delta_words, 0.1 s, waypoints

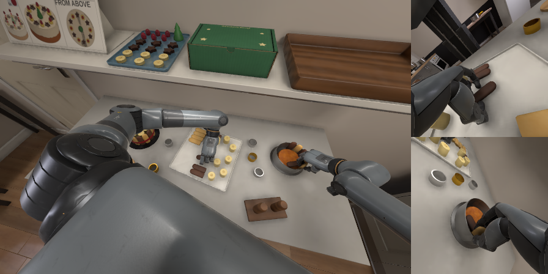R 449 591 241, 20 97 12, -48 -1 88, 8, tips 17 35 123, 25 59 125, 6 59 125, -13 40 63. L 1 654 308, -5 99 -11, 17 11 98, 18, tips 17 -22 108, 26 -71 109, 6 -44 75, -13 -40 66. Base. Head 30 56. Camera 660, 0 83 56, 100 0 0

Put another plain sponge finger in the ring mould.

R down 2 away 1 tipaway 0 close 8t501503499i500498500m500499500r500500500 L down 2 tipaway 0 open 1t499500500i500499500m500500500r500500499 B500500500 E496500
